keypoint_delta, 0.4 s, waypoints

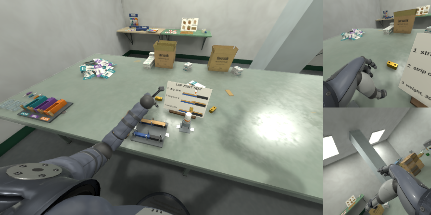R 411 -107 303, -3 2 100, 93 -37 4, 96, tips 15 -12 123, 21 106 124, 4 106 125, -13 107 122, -28 104 102. L -56 514 565, 34 86 37, 58 11 -80, 49, tips 15 -3 124, 15 -91 125, 6 -43 74, -10 -40 66, -21 -39 60. Base. Head 17 45. Camera 610, 0 71 70, 100 0 0

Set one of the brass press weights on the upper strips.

R500500500 L523517547506477565459484527t500500500i500500500m500500500r500500500l500500500 B500500500 E500500
